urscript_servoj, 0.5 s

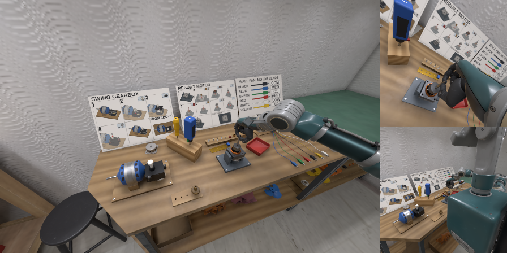R joints 87 81 -77 117 73 -62 36, 519 -297 991, 8 6 -100, 99 8 8, 0, tips 18 36 106, 19 54 108, 7 45 62, -10 42 56, -22 41 51. Torso joints 626. Base. Head -9 36. Camera 139 -19 1363, 80 -12 -59, -16 -99 0
servoj([1.5129, 1.4142, -1.3450, 2.0411, 1.2759, -1.0818, 0.6251])
rq_move(255)
set_thumb([0.018, 0.036, 0.106])
set_index([0.019, 0.054, 0.108])
set_middle([0.007, 0.045, 0.062])
set_ring([-0.010, 0.042, 0.056])
set_little([-0.022, 0.041, 0.051])
set_torso([0.626])
set_base([0.000, 0.000, 0.0000])
set_head([-0.1568, 0.6278])

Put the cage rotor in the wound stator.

servoj([1.4904, 1.4146, -1.3563, 2.0505, 1.2397, -1.0625, 0.6397])
set_thumb([0.019, 0.042, 0.103])
set_index([0.020, 0.048, 0.105])
set_little([-0.021, 0.041, 0.052])
